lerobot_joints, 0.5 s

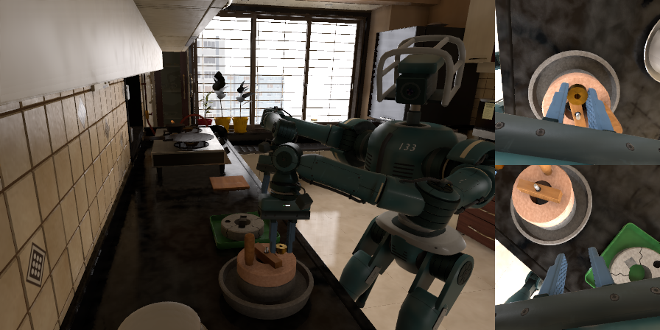R joints 107 44 -95 114 -91 70 36, 476 -107 185, 36 25 -90, 58 -81 0, 34. L joints 90 16 -75 66 -103 104 117, 578 107 158, 9 8 -99, 94 -34 6, 27. Torso joints 346. Base. Camera 967 672 552, -45 -85 -28, -89 46 1
{"right_j1.pos": 107.3, "right_j2.pos": 44.5, "right_j3.pos": -95.3, "right_j4.pos": 113.7, "right_j5.pos": -90.9, "right_j6.pos": 69.9, "right_j7.pos": 35.8, "right_grip.pos": 31, "left_j1.pos": 89.9, "left_j2.pos": 16.2, "left_j3.pos": -74.9, "left_j4.pos": 65.9, "left_j5.pos": -103.5, "left_j6.pos": 103.8, "left_j7.pos": 117.4, "left_grip.pos": 25, "t1.pos": 346.3, "forward.pos": 0.0, "left.pos": 0.0, "turn_left.pos": 0.0}

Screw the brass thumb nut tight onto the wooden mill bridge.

{"right_j1.pos": 112.2, "right_j2.pos": 52.2, "right_j3.pos": -96.2, "right_j4.pos": 127.6, "right_j5.pos": -95.4, "right_j6.pos": 79.7, "right_j7.pos": 64.9, "right_grip.pos": 31, "left_j1.pos": 89.3, "left_j2.pos": 3.3, "left_j3.pos": -72.8, "left_j4.pos": 51.0, "left_j5.pos": -101.7, "left_j6.pos": 102.9, "left_j7.pos": 139.3, "left_grip.pos": 0, "t1.pos": 346.3, "forward.pos": -0.1, "left.pos": -0.1, "turn_left.pos": 0.0}
